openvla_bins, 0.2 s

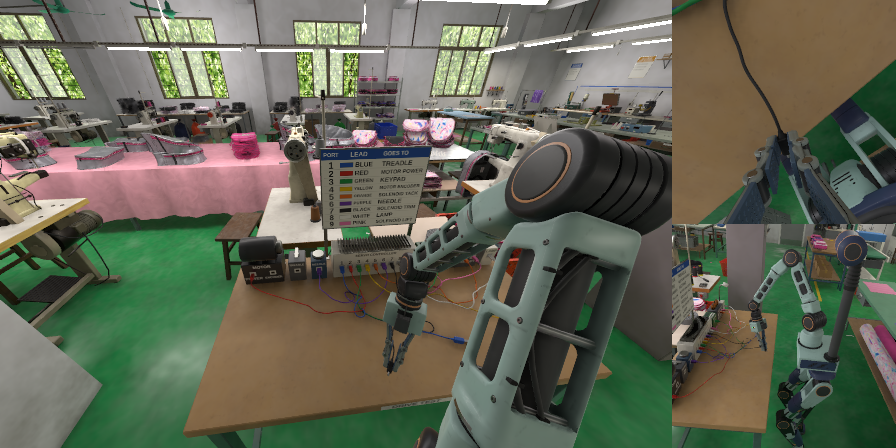R 153 372 610, -16 96 25, 90 24 -37, 13. Base. Head -6 32. Camera 722, 0 -85 -53

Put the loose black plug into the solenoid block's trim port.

136 105 128 128 181 161 1 128 128 128 128 128
